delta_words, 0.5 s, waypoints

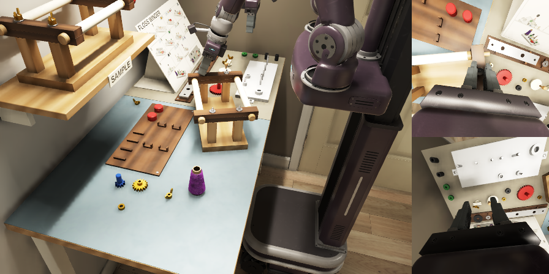R 196 501 1370, 1 100 0, -26 0 -96, 45. L -4 547 1071, -34 94 6, 15 -1 99, 19. Base. Camera 700, 1 63 78, 100 -1 0

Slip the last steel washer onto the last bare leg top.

R right 0 tipaway 0 L down 3 close 19 B500500500
